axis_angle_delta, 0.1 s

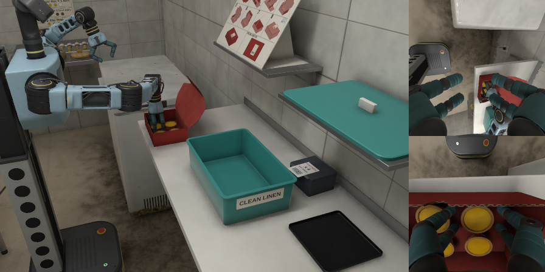R 481 38 871, 0 0 -100, 1 100 0, 67, tips 19 -42 131, 19 42 131, -19 42 131, -19 -41 131. L 318 305 1131, 31 -14 -94, 95 4 31, 41, tips 19 28 113, 19 -29 113, -19 -29 113, -19 28 113. Base. Camera 233 -1380 1602, 28 83 -48, 94 -33 -1

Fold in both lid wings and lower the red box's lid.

right position: 0.0 0.0 0.4; gripper: 6.8; thumb: 0.0 0.0 0.0; index: 0.0 0.0 0.0; middle: 0.0 0.0 0.0; ring: 0.0 -0.1 0.0
left position: 0.0 0.0 0.0; thumb: 0.0 0.0 0.0; index: 0.0 0.0 -0.1; middle: 0.0 0.0 0.0; ring: 0.0 0.0 0.0
base: 0.0 0.0 0.0
